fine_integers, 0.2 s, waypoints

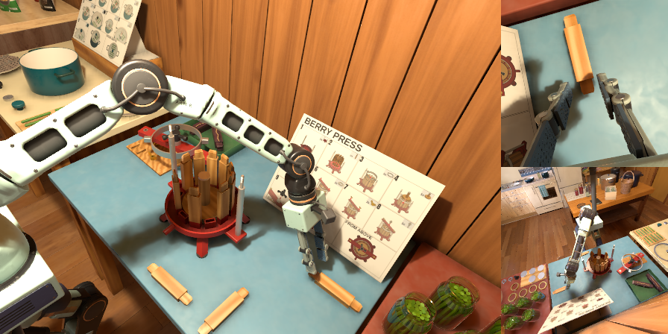R 578 -407 70, 0 -43 -90, -100 -2 1, 41. Base. Camera 79 -570 787, 58 48 -66, 68 -73 7
57817,-40657,6989,19936,-19562,4405,4083,0,0,0

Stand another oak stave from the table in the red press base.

57742,-40592,5789,19935,-19576,4392,4086,2,-1,0
